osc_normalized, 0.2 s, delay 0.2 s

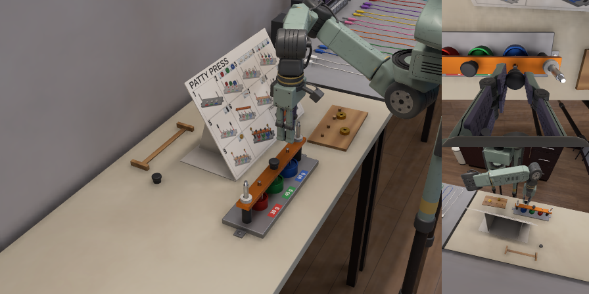R 459 298 1005, 0 0 -100, 0 -100 0, 25. Base. Camera -11 1366 1756, 44 -70 -56, -86 -51 -4

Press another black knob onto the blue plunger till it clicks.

[0.004, -0.002, -0.083, 0.000, 0.000, 0.000, 1.00, 0.000, 0.000, 0.000]
